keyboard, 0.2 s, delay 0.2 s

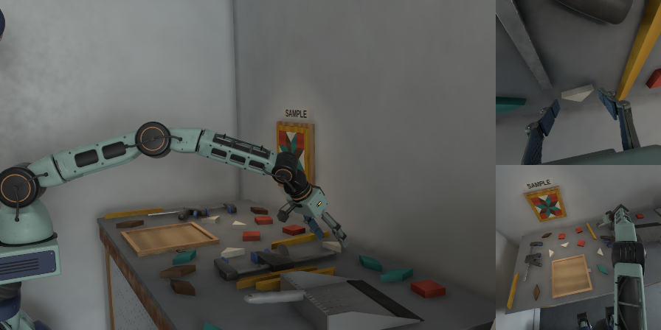R 228 432 1458, 48 80 35, -58 -1 82, 89. Base. Camera 472, 0 14 99, 100 3 0

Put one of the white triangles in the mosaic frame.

> f2 x22
